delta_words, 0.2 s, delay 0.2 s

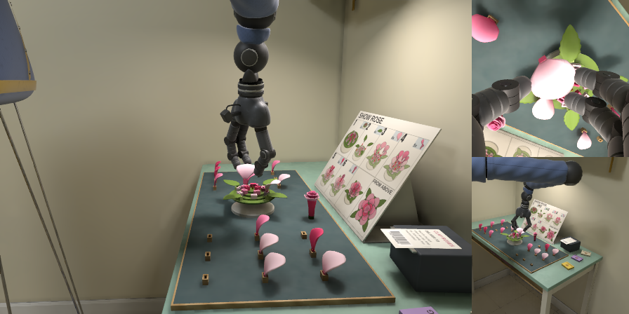R 32 207 786, -1 98 18, -61 -15 78, 41, tips 0 -32 176, 15 35 178, -15 27 176. Base. Camera 1174, 0 23 97, 100 2 0

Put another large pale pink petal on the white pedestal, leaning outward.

R right 6 up 1 away 19 ccw 26 close 15t500507498i500492498m500500500 B500500500
